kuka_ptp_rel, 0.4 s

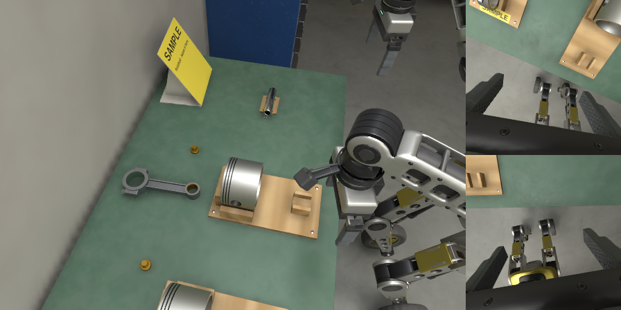R joints 154 32 -121 92 -39 99 -131, 370 -161 358, 0 0 -100, 0 -100 0, 110. L joints 132 28 -119 62 -55 101 -152, 512 227 310, 0 0 -100, 0 -100 0, 110. Torso joints 382. Base. Camera 691 523 878, 2 -59 -81, -100 -2 -1

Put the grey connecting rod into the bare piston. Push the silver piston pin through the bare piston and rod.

R: PTP_REL {A1 -0.16, A2 0.16, A3 -0.09, A4 -0.06, A5 -0.13, A6 0.00, A7 -0.20}
L: PTP_REL {A1 -0.35, A2 -0.53, A3 0.02, A4 -0.81, A5 0.00, A6 0.11, A7 -0.24}
SET_base({forward 35.8, left -0.7, turn_left -3.40})
